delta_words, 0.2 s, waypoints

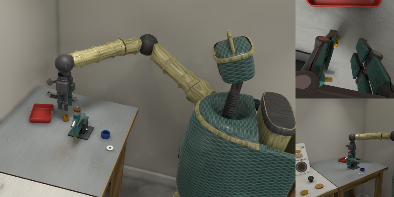R -297 955 1359, 0 100 0, 18 0 98, 36. Camera 1033, 7 54 84, 99 -13 0

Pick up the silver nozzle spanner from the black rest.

R left 17 up 6 away 48 tipaway 0 close 2
